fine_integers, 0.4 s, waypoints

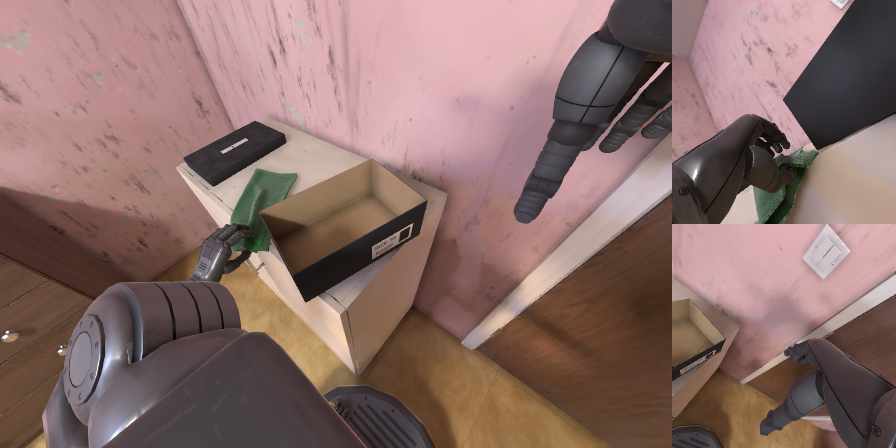R 364 52 344, 0 0 -100, 100 0 0, 96, tips 15 -12 123, 21 106 124, 4 106 125, -13 107 122, -28 104 102. L 208 498 20, 85 24 -47, -45 -12 -88, 26, tips 15 -28 123, 21 -68 125, 4 -70 125, -12 -68 121, -27 -69 109. Camera 128 59 484, 42 50 -76, 68 -72 -11
36375,5194,34371,22194,22225,-11,9600,1492,-1201,12307,2112,10563,12425,393,10631,12533,-1256,10666,12163,-2816,10434,10224,20810,49791,1998,-17182,13040,-7811,2635,1522,-2775,12346,2093,-6817,12479,400,-7004,12475,-1232,-6765,12147,-2738,-6943,10911

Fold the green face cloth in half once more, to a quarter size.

36425,5213,34361,22205,22234,-10,9600,1492,-1200,12307,2112,10562,12425,393,10631,12533,-1256,10666,12164,-2816,10434,10224,20608,49819,1557,-17192,13032,-7803,1501,1522,-3281,12399,2092,-6290,12516,400,-6197,12513,-1233,-5999,12152,-2772,-6167,10914
